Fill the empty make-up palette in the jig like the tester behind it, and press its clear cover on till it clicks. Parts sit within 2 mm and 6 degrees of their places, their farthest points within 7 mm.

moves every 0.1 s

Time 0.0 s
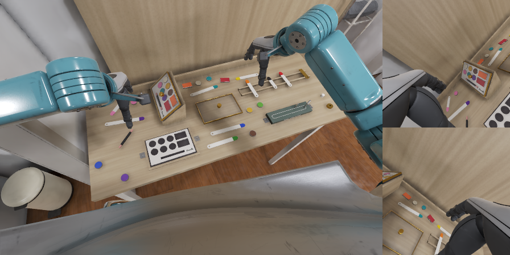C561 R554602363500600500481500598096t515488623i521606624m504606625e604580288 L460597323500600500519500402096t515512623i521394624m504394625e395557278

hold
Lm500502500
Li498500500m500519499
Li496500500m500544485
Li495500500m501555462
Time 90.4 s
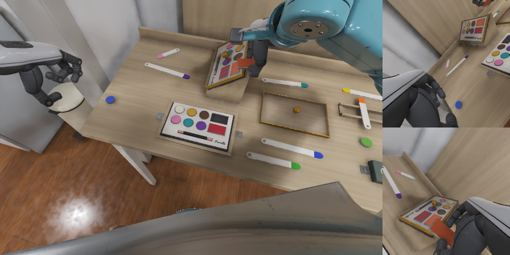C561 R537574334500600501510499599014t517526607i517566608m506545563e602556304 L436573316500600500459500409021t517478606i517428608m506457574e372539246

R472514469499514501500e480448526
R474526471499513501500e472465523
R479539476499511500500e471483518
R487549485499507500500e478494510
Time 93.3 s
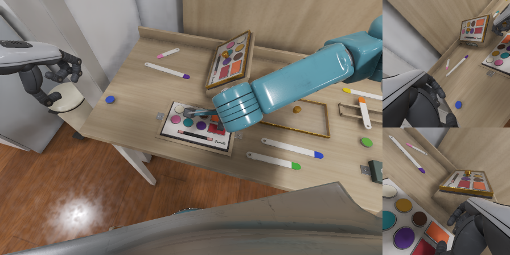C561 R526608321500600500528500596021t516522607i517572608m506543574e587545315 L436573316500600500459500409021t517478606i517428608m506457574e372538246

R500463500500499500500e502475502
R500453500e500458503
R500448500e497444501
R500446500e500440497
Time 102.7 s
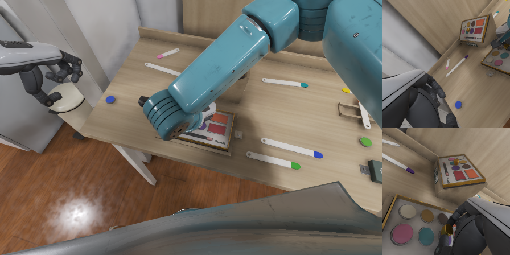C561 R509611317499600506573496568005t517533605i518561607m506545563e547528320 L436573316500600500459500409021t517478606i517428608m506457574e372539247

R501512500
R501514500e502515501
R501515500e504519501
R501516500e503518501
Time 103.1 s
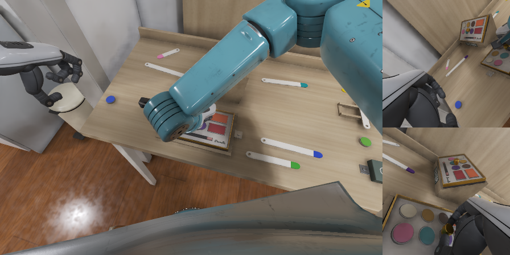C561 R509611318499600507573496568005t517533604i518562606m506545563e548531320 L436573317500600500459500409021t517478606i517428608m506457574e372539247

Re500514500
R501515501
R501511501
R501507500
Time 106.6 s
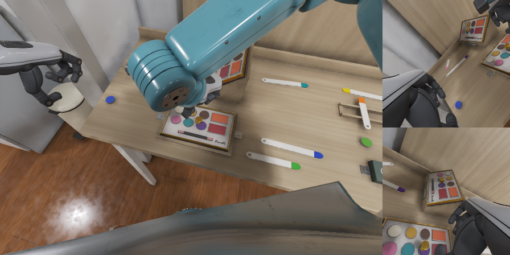C561 R509587317499600506573497568029t516517607i516577608m506543574e553514318 L436573316500600500459500409021t517478606i517428608m506457574e372539247

R500489500e501488497
Re500496499
hold
hold
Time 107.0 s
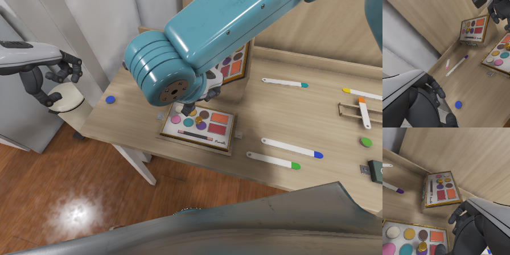C561 R509585317499600506573497568029t516517607i516577608m506543574e553511317 L436573316500600500459500409021t517478606i517428608m506457574e372539246

hold
hold
hold
hold
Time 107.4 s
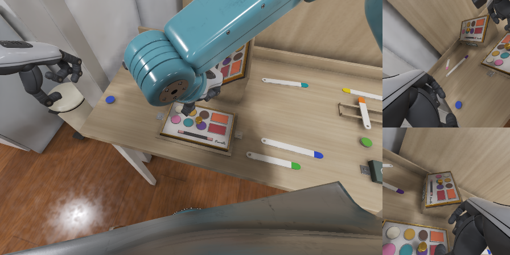C561 R509585317499600506573497568029t516517607i516577608m506543574e553511317 L436573316500600500459500409021t517478606i517428608m506457574e372539246

hold
hold
hold
hold
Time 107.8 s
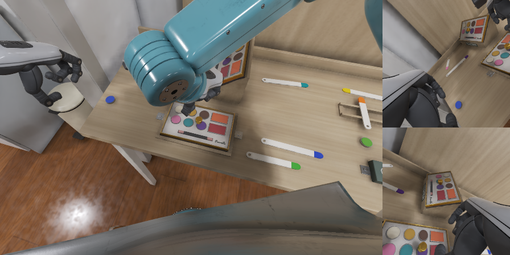C561 R509585317499600506573497568029t516517607i516577608m506543574e553511317 L436573316500600500459500409021t517478606i517428608m506457574e372539246

done
